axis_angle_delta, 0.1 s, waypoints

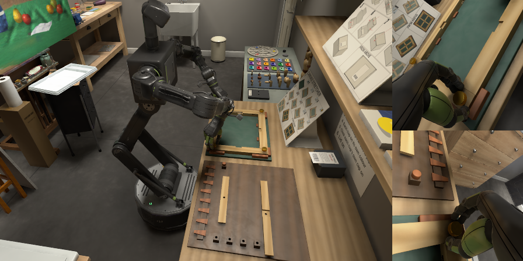R 359 -185 51, 0 -1 -100, -55 -84 1, 31, tips 15 24 124, 24 70 126, 6 70 126, -10 40 66, -21 39 60. L 344 173 53, 0 0 -100, -87 50 0, 31, tips 15 -24 124, 24 -70 126, 7 -70 126, -10 -40 66, -21 -39 60. Base. Camera 469 -1186 926, -16 77 -61, 98 18 -3

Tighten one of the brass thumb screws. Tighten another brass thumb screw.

right position: 0.0 0.0 0.0; rotation: 0.20 0.11 -0.97 2.1; gripper: 2.0; thumb: 0.0 0.5 0.0; index: 0.0 -0.7 0.0; middle: 0.0 -0.7 0.0; ring: 0.0 0.0 0.0; little: 0.0 0.0 0.0
left position: 0.0 0.0 0.0; rotation: -0.02 0.02 -1.00 2.3; gripper: 2.1; thumb: 0.0 -0.4 0.0; index: 0.0 0.6 0.0; middle: 0.0 0.6 0.0; ring: 0.0 -0.1 -0.1; little: 0.0 0.0 0.0
base: 0.0 0.0 0.0
